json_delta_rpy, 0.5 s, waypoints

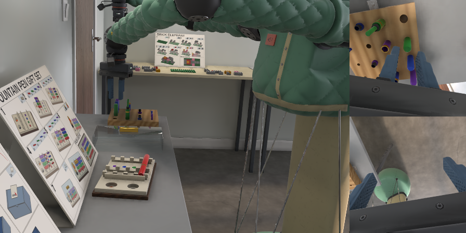R 551 -633 305, 0 0 -100, -34 -94 0, 110. L 678 -239 124, 0 0 -100, 73 -68 0, 28. Camera 1089 1123 422, -42 -87 -25, -91 42 5

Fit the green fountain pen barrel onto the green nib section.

{"right": {"position": {"x": 0.2, "y": 0.6, "z": 0.2}}, "left": {"position": {"x": -0.2, "y": 0.1, "z": -52.2}}}
